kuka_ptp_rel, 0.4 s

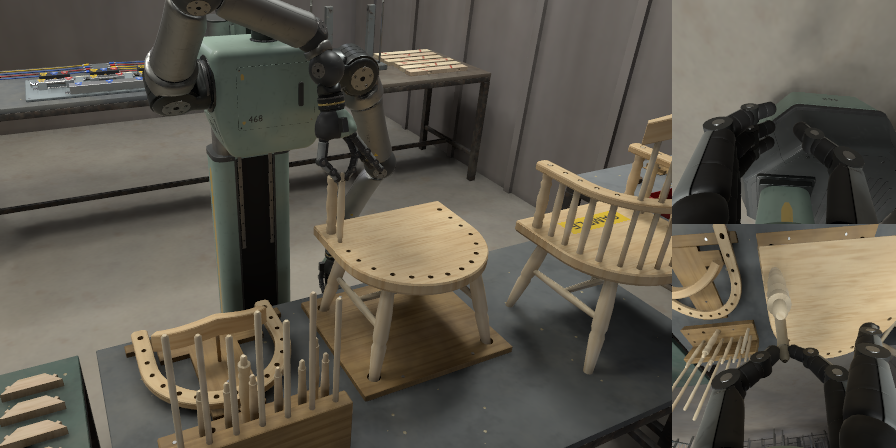R joints 136 2 -97 125 -63 20 127, 350 72 1026, 25 7 -97, -1 100 7, 6, tips 0 -13 145, 23 87 141, 0 11 146, -23 87 142. L joints -10 29 -118 48 25 -24 -74, -140 296 322, 0 -2 -100, 100 1 0, 20, tips 0 20 145, 23 -18 146, 0 -18 146, -23 -18 146. Torso joints 665. Base. Camera 1429 -475 1566, -78 39 -48, 43 90 3

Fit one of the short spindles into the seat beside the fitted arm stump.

R: PTP_REL {A1 -0.69, A2 -0.49, A3 -0.46, A4 0.19, A5 0.16, A6 -1.04, A7 0.35}
R: GRIP(0.0)
R: SET_thumb({thumb_x 0.0, thumb_y -2.8, thumb_z 1.5})
R: SET_middle({middle_x 0.0, middle_y 2.7, middle_z 1.8})
L: GRIP(20.3)
